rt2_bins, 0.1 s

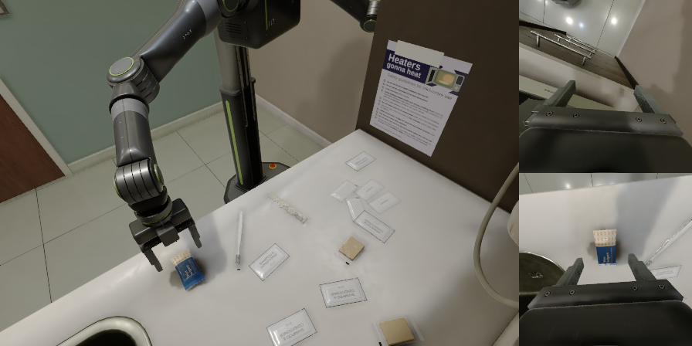R 354 -759 69, 13 -5 -99, 32 95 -1, 84. L 607 427 91, 0 0 -100, 0 100 0, 110. Camera 725 -884 616, -47 54 -70, 80 59 -8

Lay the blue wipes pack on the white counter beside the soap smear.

0 121 131 140 128 128 128 2 128 128 128 128 128 128 0
